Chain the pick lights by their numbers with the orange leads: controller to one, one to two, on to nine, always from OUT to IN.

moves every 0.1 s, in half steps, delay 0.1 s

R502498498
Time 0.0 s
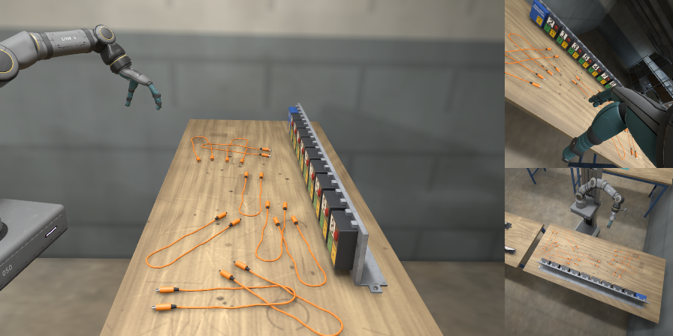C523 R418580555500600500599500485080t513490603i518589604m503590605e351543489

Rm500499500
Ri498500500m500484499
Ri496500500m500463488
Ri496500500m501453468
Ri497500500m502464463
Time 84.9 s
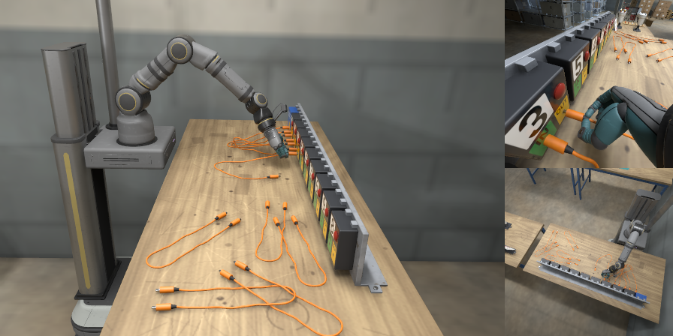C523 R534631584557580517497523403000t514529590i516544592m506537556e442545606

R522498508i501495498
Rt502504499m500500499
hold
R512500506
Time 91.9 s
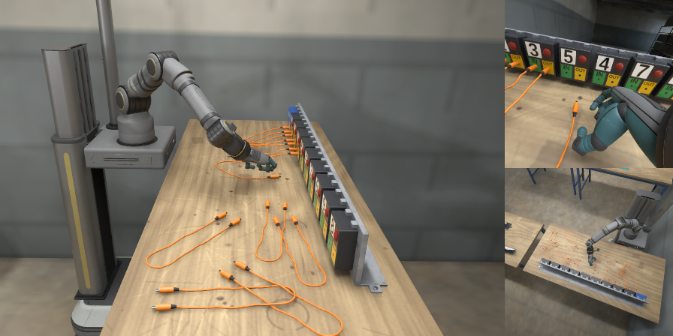C523 R510629549513582556596503472022t513515591i514564591m505536563e429549575

R500504518500586500500
R498506516500578500500
R498508514500568502500
R496510514500562502500e511476558
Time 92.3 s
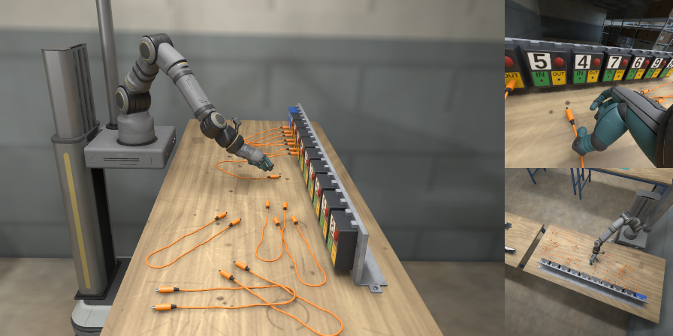C523 R511629551539581543571502430022t513515591i514564591m505536563e424540582

R498512516502560504500e539482590
R500510514502562502500e557492617
R504504512500562500500e560504627
R504500508498554498500e554516625
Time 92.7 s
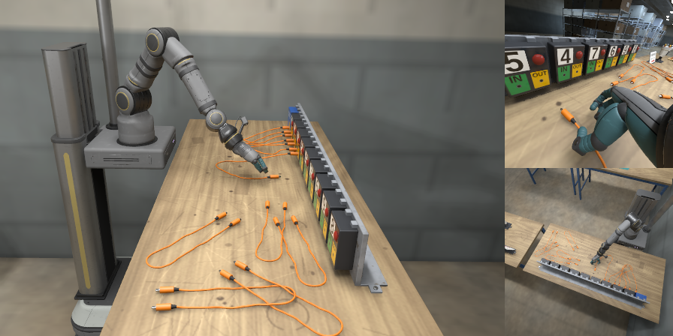C523 R511632554551582527541505409022t513515591i514564591m505536563e432538600

R506496506498540498500e543522605
R506492502498522498500
R506494500498510498500
hold
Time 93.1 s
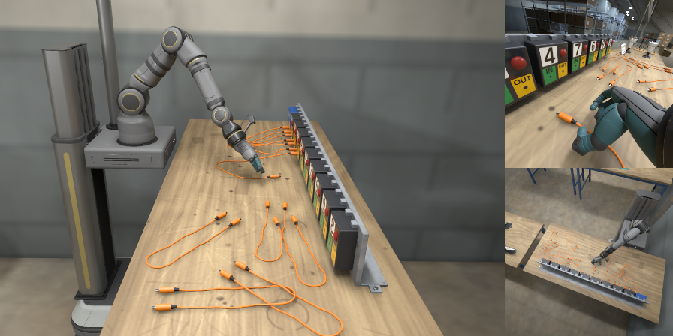C523 R511631555556582515519504402022t513515591i514564591m505536563e437540613

hold
hold
hold
R506506500t500504499i500496500
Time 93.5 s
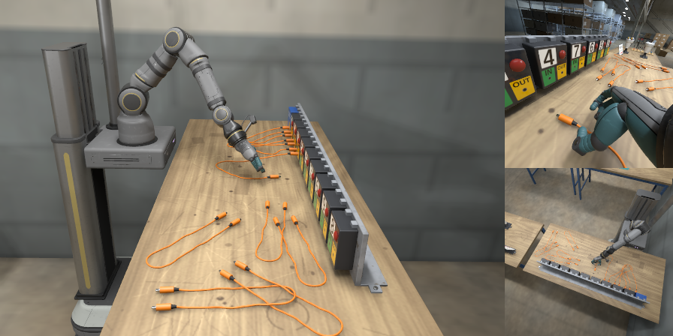C523 R512631554556582514519504402022t513515591i514564591m505536563e437541614

R512514500500498500500t501505499i501495500
R520524502t501505500
R522530502498496500500i501495500e530530508
R522534502i500495500e532534512
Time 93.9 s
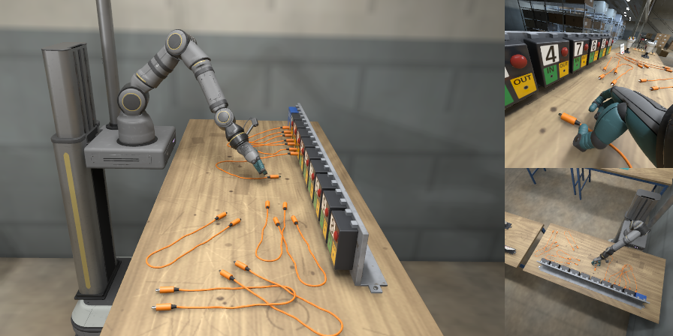C523 R515635555556582514520504402014t514520591i515558591m505536563e441544614

R518534502t500502500e530534514
R512530500t500502500i500495501e524530512
R506524500t500503500i500495501e518524512
R502514500t500503500i500495500e512514508
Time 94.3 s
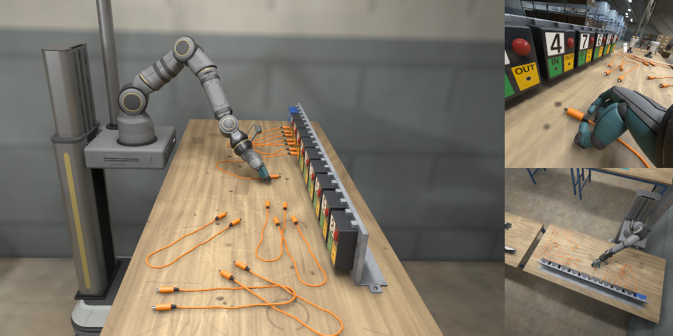C523 R517641555556582514521503402009t514523591i515553592m505536563e445549616

Rt500504500i501494500e506506504
Ri501495500
Rt500503500i500495500
Rt500503500i500495500
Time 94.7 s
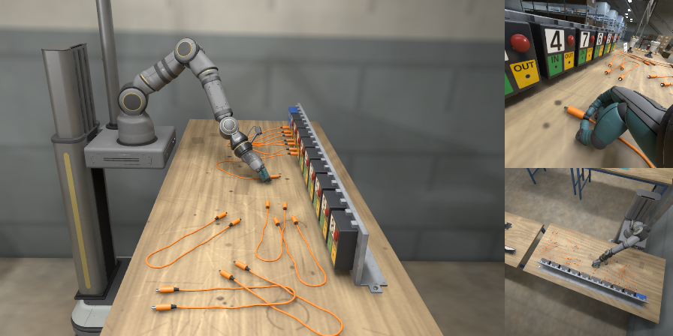C523 R517641555556582514521503402002t515527591i516547592m505536563e446550617

Rt500503500i500495500
Rt500504500
Rt500501499i500499499m500500499
Rt500504498i501496498m500500497
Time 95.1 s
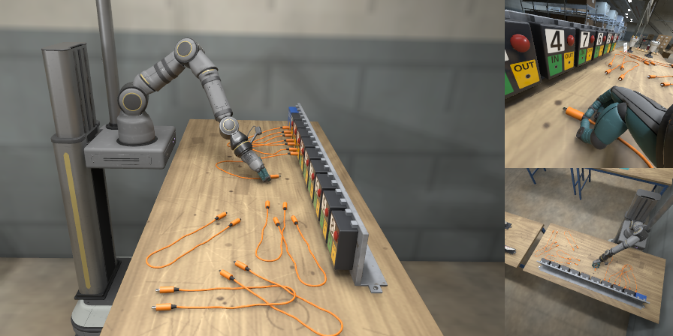C523 R517641555556582514521503402000t515528591i516544592m505536562e446550617

R500500500t500504498
R500478500m500500497e488484500
R500452498504502502500m500500497e472466488
R508430482514516502500t500503499
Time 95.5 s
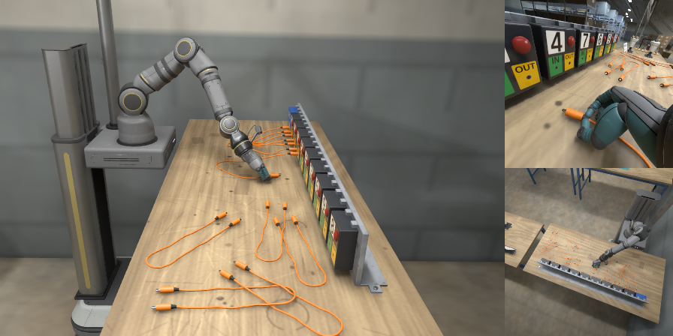C523 R517638555556582515520504402000t515528591i516543592m505537559e444547616

R520422462524530504500m500500498
R541446447528536502500
R557478445528534502500e489518384
R560512463522524502500e515542416
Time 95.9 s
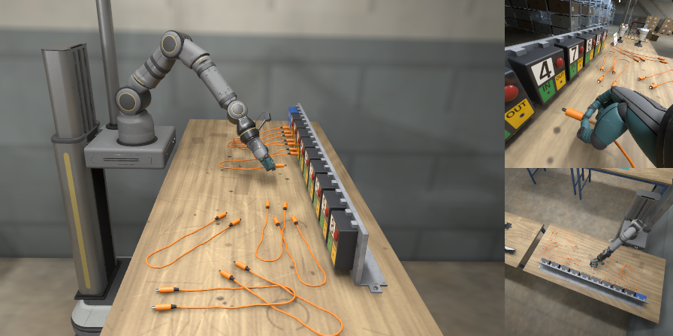C523 R523628548557581516501519402000t515528591i516543592m505537557e438543598

R552522479e523544448
R532518494e518528480
Rt500504498e510514494
R504502502500500498500t500503499
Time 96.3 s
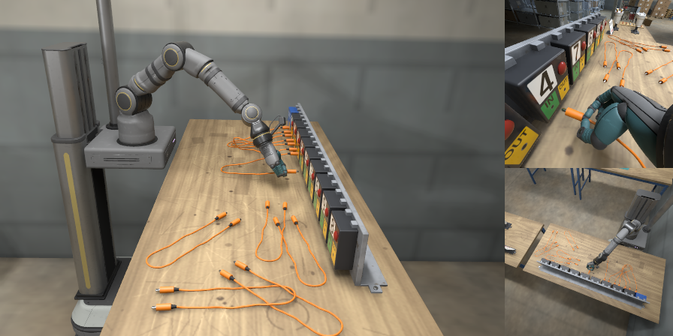C523 R530631545557580517496524403000t515528591i516543592m505537557e441549591

hold
hold
hold
R512498500500498502500
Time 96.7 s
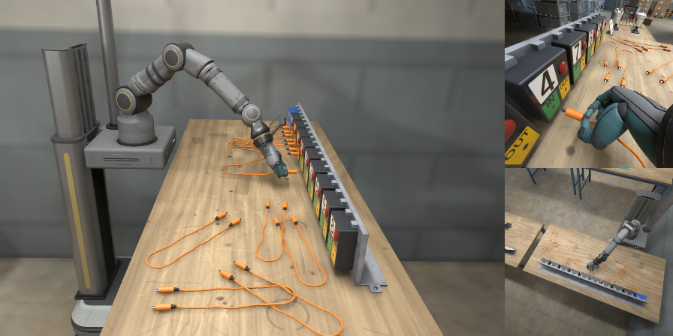C523 R530631545558580517496524403000t515528591i516543592m505537557e441549592

R522498500
R524498500500498502500
R520498500
R516498500500498500500
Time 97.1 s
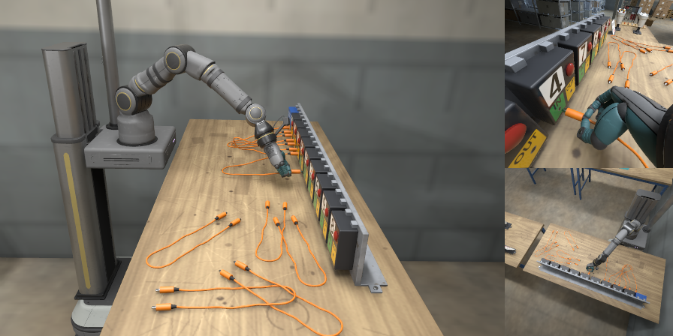C523 R534631545557580518497524403000t514528591i516543592m505537557e442551590

R514500498500498498500
R514500502
R518500506
R522500508
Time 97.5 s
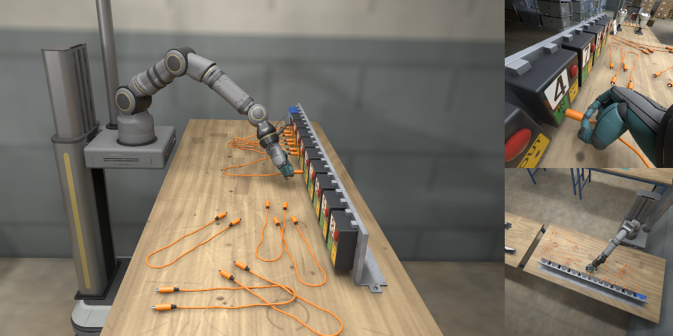C523 R535631545557580518497524403000t514528591i516543592m505537557e443553590

R524500508e506514492
Rt501504498e504510492
hold
Rt501505498i500496498m500501499
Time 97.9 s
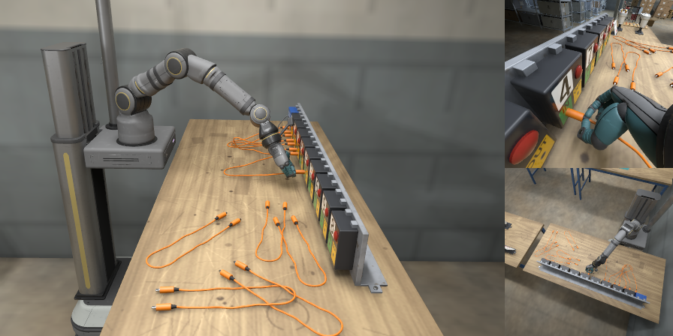C523 R537631545557580518497524403000t514529590i516544591m505537557e443554588

hold
R506500504m500500498
R498498500m500500499
hold
hold
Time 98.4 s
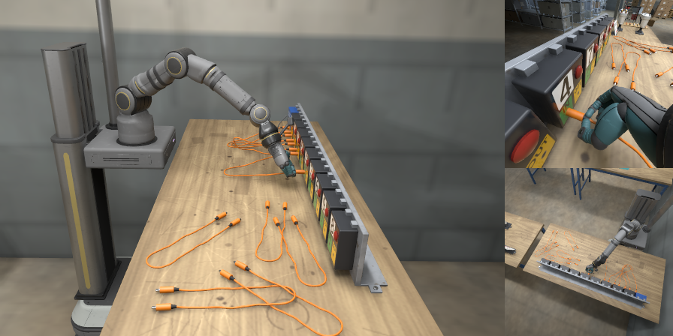C523 R537631545558580518498524403000t514529590i516544591m505537555e443553588

Rt501504499i501496499
Rt501503499i501497499m500500501
hold
R500500500
Rm500500501
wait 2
R500498500t500502499i500499499m500500501
R498496500t500496501i499507500m500499503
R490486500t499490500i498517500m500500504
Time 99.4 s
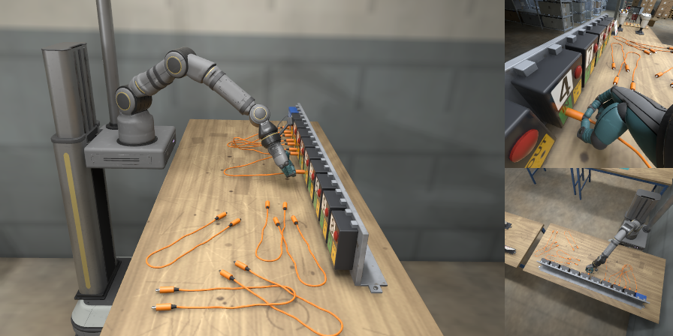C523 R536631545558580518498524403001t514528591i516545592m505537558e443553588

R478474498t499487501i498518500m500500505
R458462499t499490499i498513499
R444456499
R444460499i499502500
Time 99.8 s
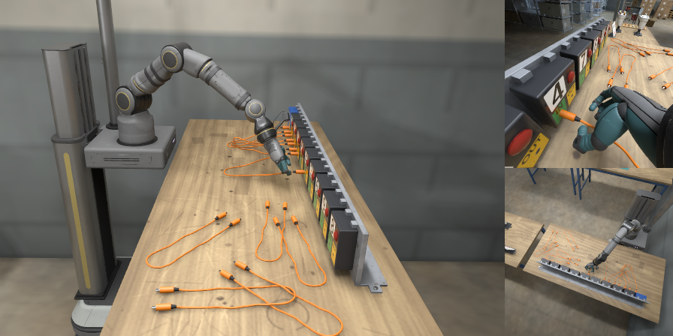C523 R530625545558580518498524403021t513516591i514563591m505537562e437546589

R456470499
R474484500
hold
R498498500
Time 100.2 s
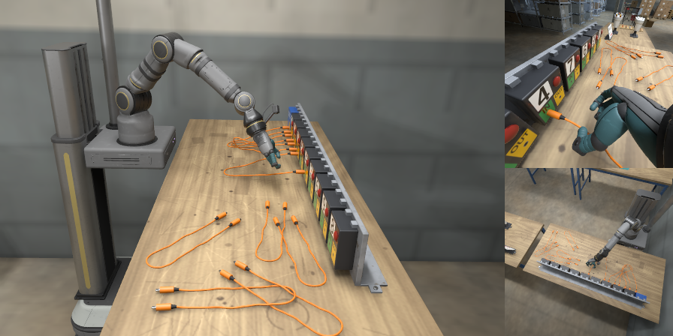C523 R524621545558580518498524403022t513515590i513564592m505537563e433542590

hold
hold
B500497500
B500489500
B500477500
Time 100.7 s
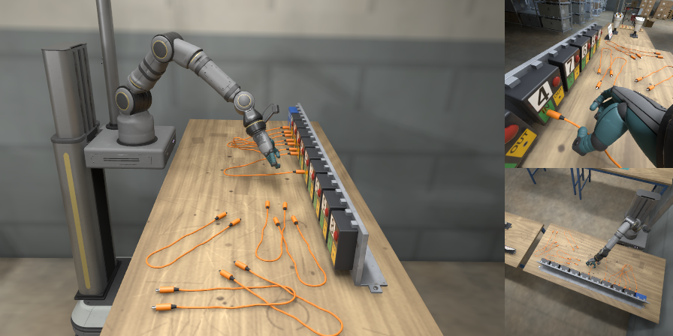C523 R524621544558580518498524403022t513515590i513564592m505537563e433542588

B500465500
B500455500
B500447501
B500440501
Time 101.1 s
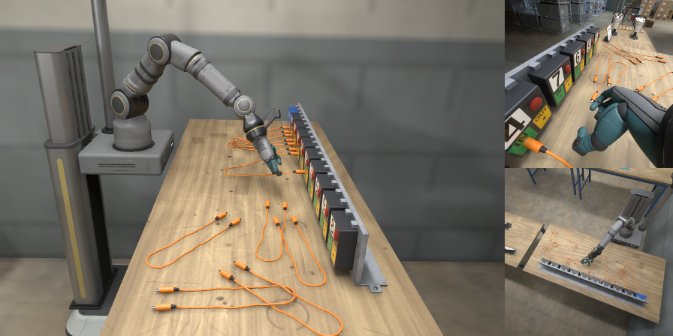C523 R525621525558580518498524403022t513515590i513564592m505537563e433542570

B500435500
B499434500
B499435501
B500438501
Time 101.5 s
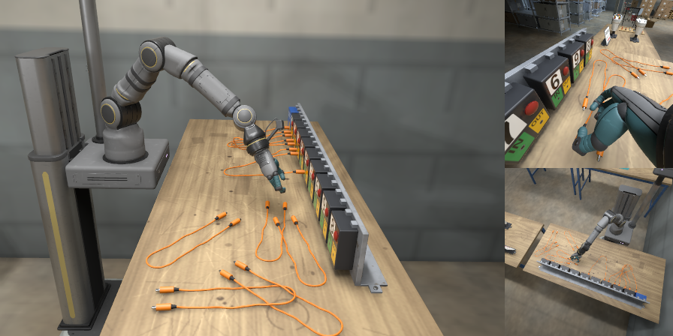C523 R525621497557580518498524403022t513515590i513564592m505537563e434542542

B500443500
B500450500
B500459500
B500470500
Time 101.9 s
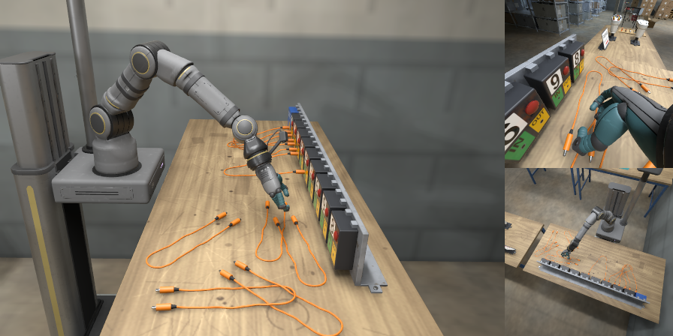C523 R526621475557580519498524403022t513515590i513564592m505537563e434542520

B500483500
hold
hold
hold
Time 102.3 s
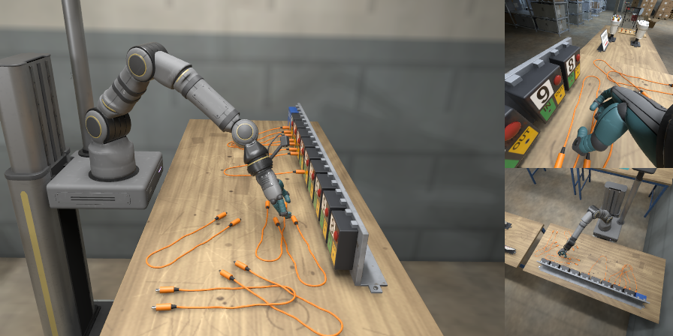C523 R526621471557580519498524403022t513515590i513564592m505537563e435542516

hold
hold
hold
R480486500
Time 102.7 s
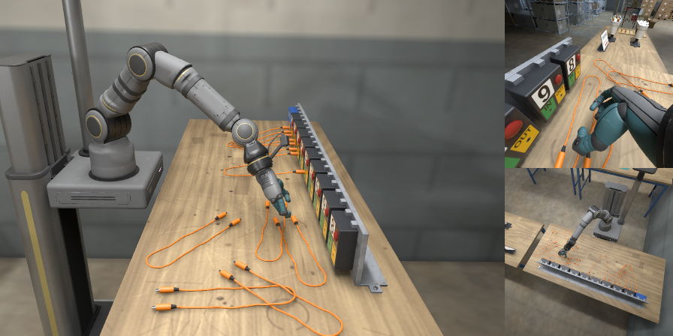C523 R526621471557580518498524403022t513515590i513564592m505537563e435542516

R458472498
R430452497
R414440499
R418444499
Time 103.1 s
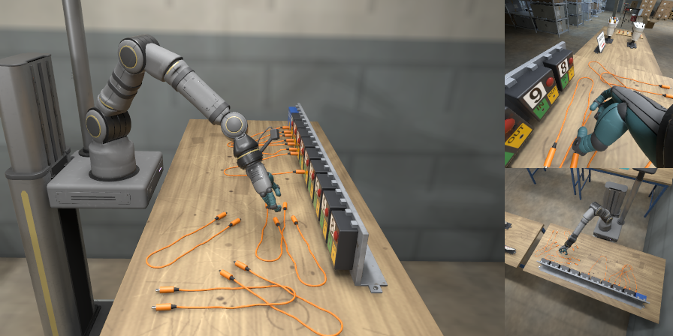C523 R516614471558580518498524403022t513515590i513564592m505537563e425535518

R436458501
R464478498
R486490498
hold
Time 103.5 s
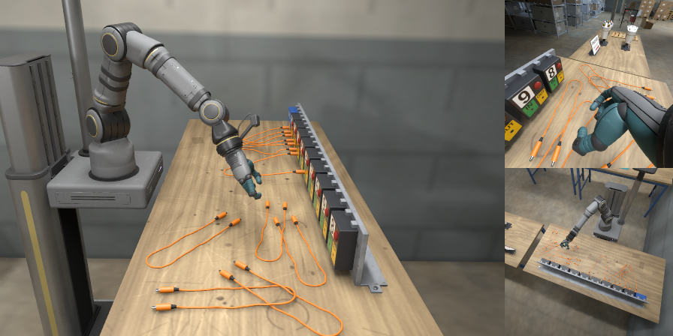C523 R508609471558580518498524403022t513515590i513564592m505537563e418530521

hold
hold
R506498498498498498500
R518496492492490494500
R538492488482480488500
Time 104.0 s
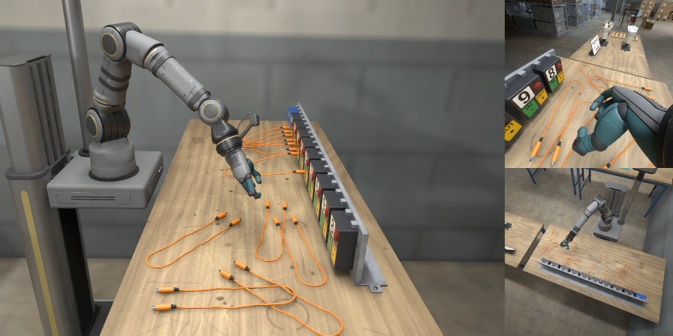C523 R509608470558579518500522403022t513515590i513564592m505537563e418531521

R560488487474466482500
R578486497468452476500
R588490515468436474500
R588502545470422476500e540530476
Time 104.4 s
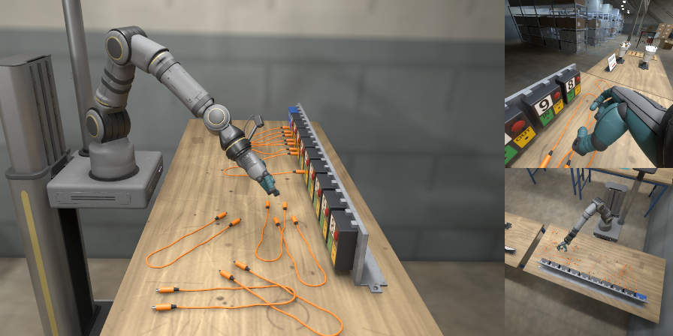C523 R521606470562575521528503404022t513515590i513564592m505537563e423534518

R579518575476410480500e546534478
R559524593482402488500e548534484
R535522590486402494500e540534480
R507522576488408504500e532534478
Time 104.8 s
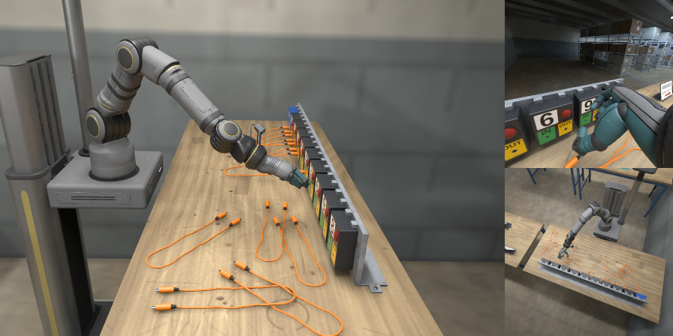C523 R532609485551574544575487435022t513515590i513564592m505537563e430539514

R483530562492416514500e528532478
R462536548494426522500e524530480
R452538534496438526500e520526482
R452534520496454526500e514522488
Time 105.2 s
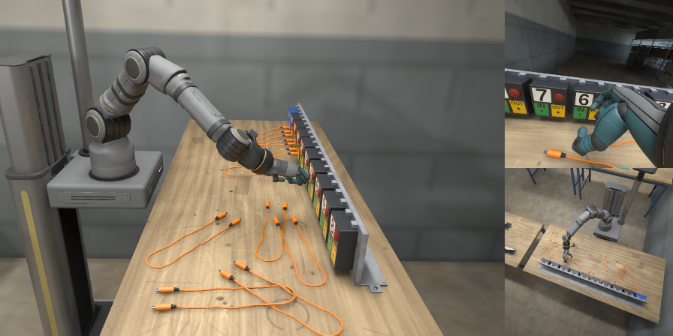C523 R527615495518580557597495477022t513515590i513564592m505537563e435545510

R464526510496468520500e510516492
R478514504
hold
R498500500500498502500
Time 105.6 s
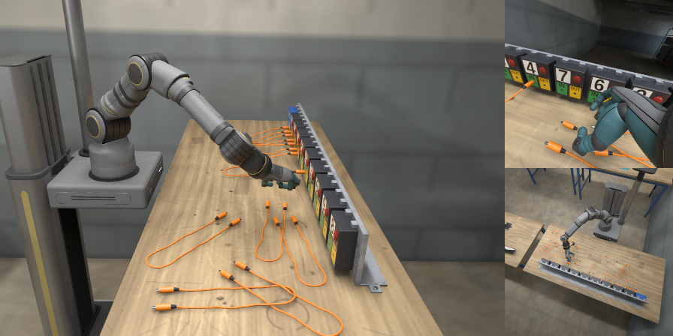C523 R521619496503582557599503490022t513515590i513564592m505537563e436547509

hold
hold
hold
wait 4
R506512502
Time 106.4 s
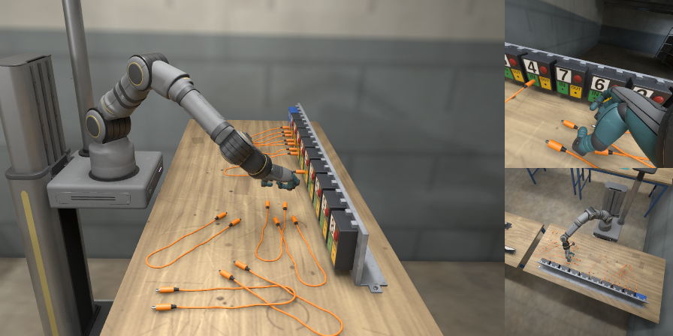C523 R521619496502582557600504491022t513515590i513564592m505537563e436547509

R512528502
R518548502
R522558500
R520554500
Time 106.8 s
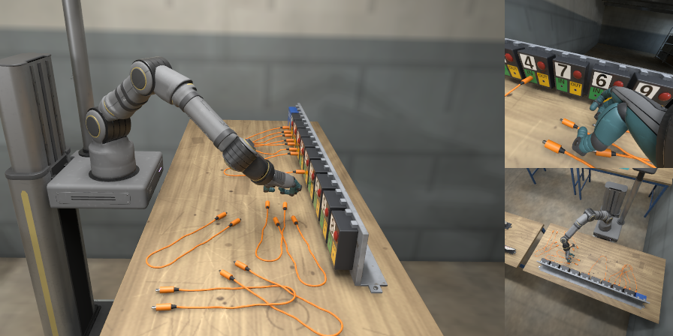C523 R524626496502582557600504491022t513515590i513564592m505537563e439551508

R516540502
R510524502
hold
hold
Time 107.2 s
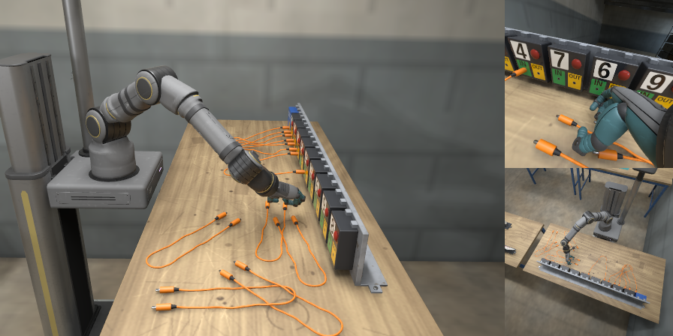C523 R526631497502582557600504491022t513515590i513564592m505537563e441555506

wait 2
R500506504t501504500i501495500
R502514510
R502524518500498500500t501504500i501495500
R504528522500496500500t500503500i500495500
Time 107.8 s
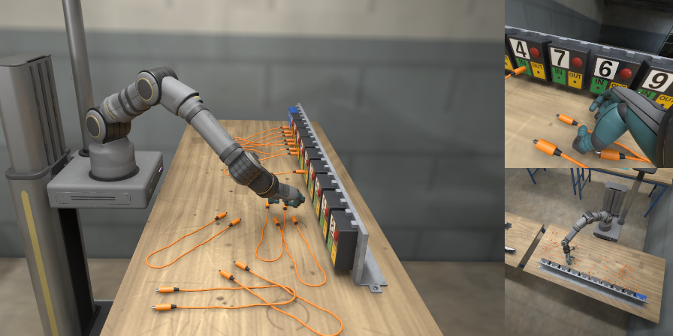C523 R526633498502582557600504491017t514518590i514559592m505537563e442556506

R504532520t500502500i500495500
R502534518500496500500t500502500i500495500
R502530510t501503500i501495500
R500524506t501503500i501495500
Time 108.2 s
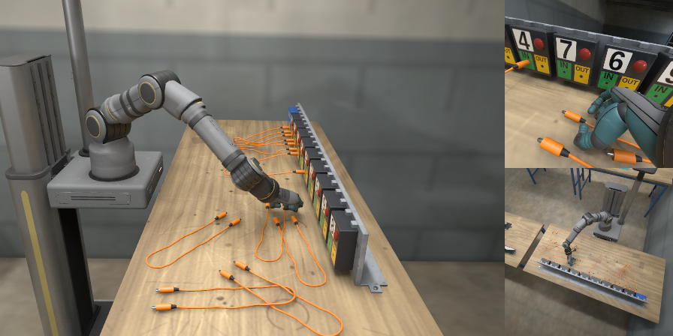C523 R527639501501582557600504493011t514521590i515554592m505537563e443558506

Rt501504500i501495500
R500504500t500504500i500495500
Rt500504500i500495500
Rt500503500i500495500
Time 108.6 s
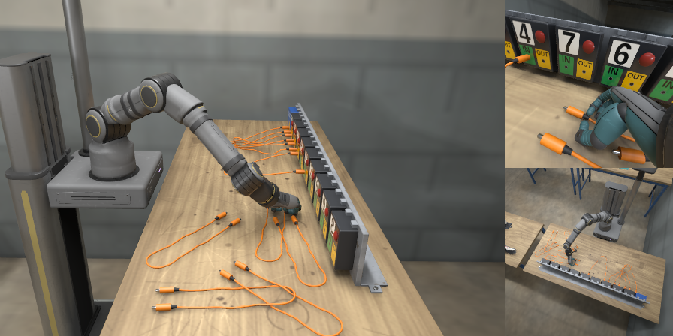C523 R527641501501582557600503494004t515526591i515548592m505537563e444559506

Rt500503500i501495500
Rt500504500
Rt500500499i500500499
Rt500503498i500497498m500500498
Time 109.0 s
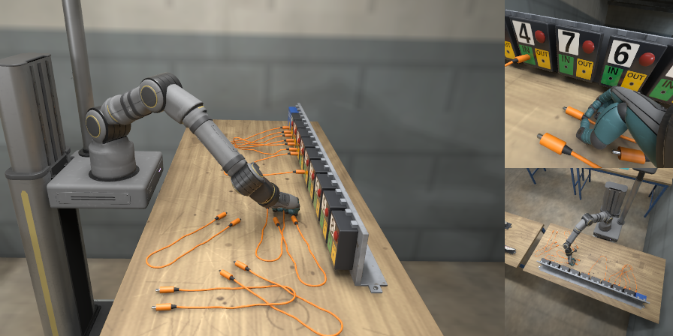C523 R527641501501582557600503494000t515528591i516544592m505537563e444559506

Rt500504498i501496498m500500497
R500498500i501496499
R496478500500502500500m500500497
R492452502500508500500t500503499i500497499m500500497
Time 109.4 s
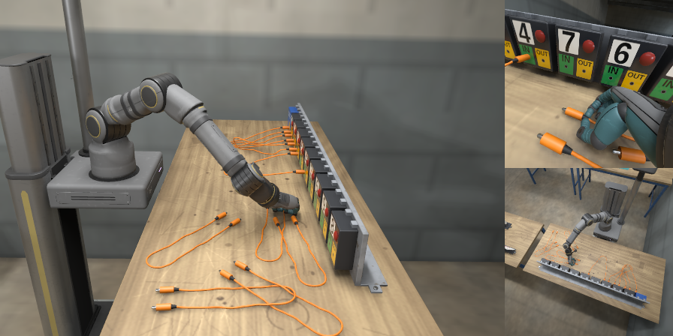C523 R527641501501582557600504494000t515528590i517544591m505537560e444558506

R488428512502530502500
R486420524504554506500t500503499
R484438542508572508500
R487464554508580508500
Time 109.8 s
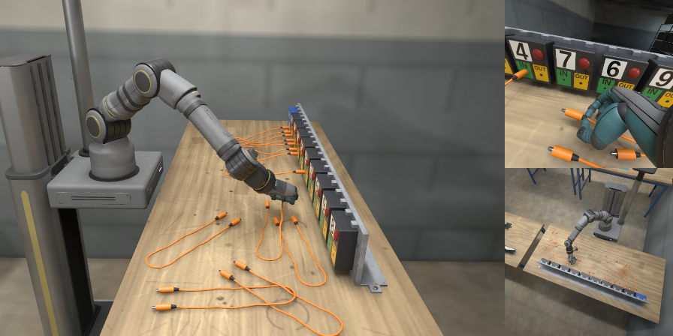C523 R525629504512581557596505472000t515528590i516543592m505537557e436544513

R487488554508576508500
R490498552508566508500
R490502546506560508500e487474558
R490504544506556508500e503480588
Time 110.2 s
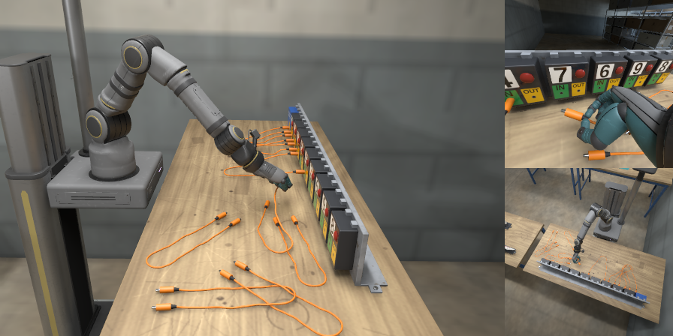C523 R524626513533579551574512434000t515528590i516543592m505537557e430536522

R490504544506554508500e509486616
R494500544506554506500e507496624
R496498548506560506500e503506628
R499498556506570506500t500504499e499514618
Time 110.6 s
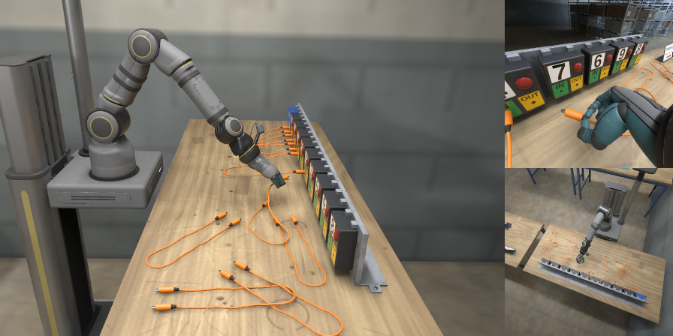C523 R522627521545579541547518414000t515528590i516543592m505537557e431535543

R509502562508574506500i500496498m500500499e507522596
R525510560506568504500e525532564
R538520550504554502500t501505498i501496498m500500498e538538534
R544526536502534502500e544540516
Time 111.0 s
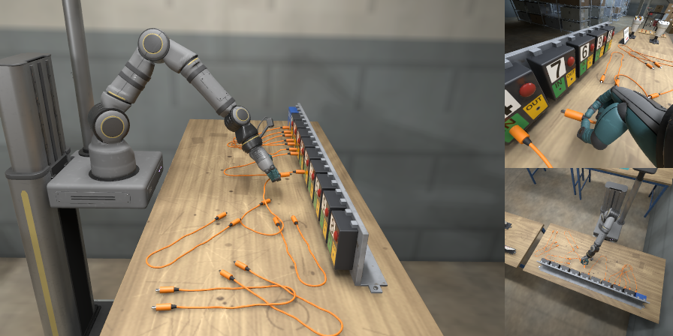C523 R525628531556580523507523403000t514529591i516543592m505537556e434539556

R536522522502518500500e536532506
R522512510t501504498
hold
Ri500497498m500500501
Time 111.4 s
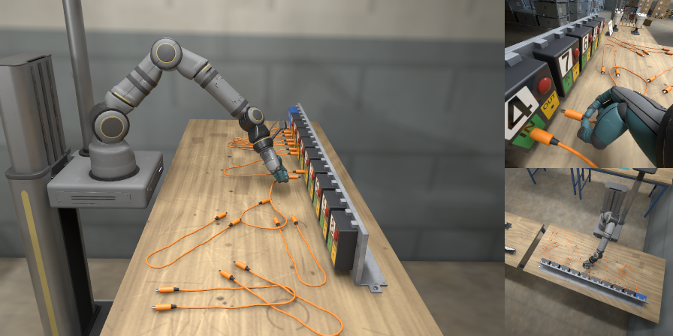C523 R530631535558580517495524403000t515529591i516543592m505537555e439543557

hold
Rm500500502
Rt500503499
hold
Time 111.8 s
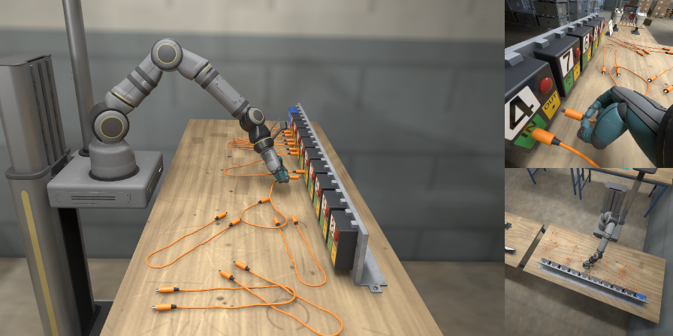C523 R530631535558579517496524403000t515529591i516544592m505537556e439543557

hold
hold
hold
R500498496
